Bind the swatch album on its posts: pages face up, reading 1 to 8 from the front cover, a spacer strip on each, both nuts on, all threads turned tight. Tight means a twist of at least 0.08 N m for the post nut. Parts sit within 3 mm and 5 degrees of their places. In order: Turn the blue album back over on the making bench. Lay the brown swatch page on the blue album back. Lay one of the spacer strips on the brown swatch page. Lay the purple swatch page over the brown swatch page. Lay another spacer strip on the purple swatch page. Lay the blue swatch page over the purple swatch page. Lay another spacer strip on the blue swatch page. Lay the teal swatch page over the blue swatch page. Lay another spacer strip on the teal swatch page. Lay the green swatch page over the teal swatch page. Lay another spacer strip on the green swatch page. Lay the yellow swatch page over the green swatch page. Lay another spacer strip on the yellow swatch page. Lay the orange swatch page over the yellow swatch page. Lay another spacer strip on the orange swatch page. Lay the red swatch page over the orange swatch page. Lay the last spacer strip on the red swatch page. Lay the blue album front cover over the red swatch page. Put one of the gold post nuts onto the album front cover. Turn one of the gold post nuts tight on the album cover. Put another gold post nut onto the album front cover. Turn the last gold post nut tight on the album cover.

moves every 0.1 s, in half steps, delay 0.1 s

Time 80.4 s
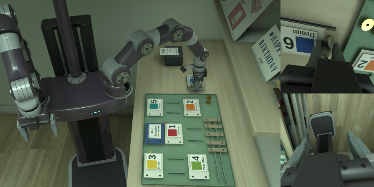C543 R405706414499600500402499481094e380617468 L573776554500600500497500400028e532669528

L499448498
L495428496500496500500
L481438488500486500500
L464462477500474500500
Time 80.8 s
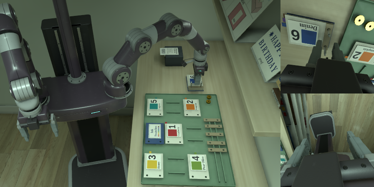C543 R405706414499600500402499481094e380617468 L572763552501600500501500400028e527658526

L438482460500454500500
Re500502500 L415494445501438502500e468446477
L399496436499426503500
L394498431498422501500
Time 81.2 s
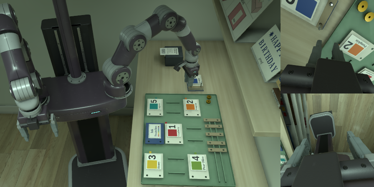C543 R405706414499600500402499481094e380617469 L555761541500600501544500410028e520647521

L391498431498420501500
L390500429499420503500
L393508430499420503500
L395518433498422501500
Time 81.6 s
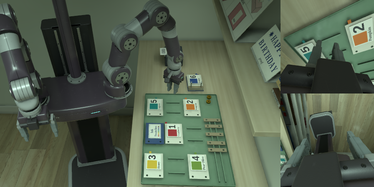C543 R405706414499600500402499481094e380617469 L532762526500600500588500452028e511639514

L406524441498432501500
L424528451501444502500
Re500498500 L450522469501462502500e487518485
Re502498499 L475512484498482501500e470514483
